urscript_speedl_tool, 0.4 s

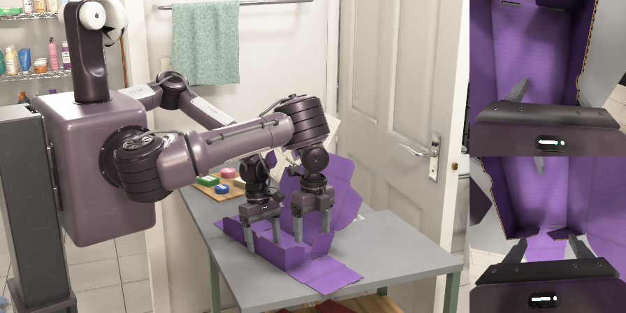R 177 631 1237, -1 100 -1, 81 2 58, 86. L 55 700 1322, 10 98 -15, -82 -1 -57, 80. Base. Camera 716, -1 32 95, 100 4 0

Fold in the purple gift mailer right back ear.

speedl(in_tool([-0.001, -0.022, 0.016, -0.11, 0.02, 0.00]), a=5) # right
rq_move(105) # right
speedl(in_tool([0.000, 0.000, 0.000, 0.00, 0.00, 0.00]), a=5) # left
rq_move(70) # left
set_base([0.000, 0.000, 0.000])
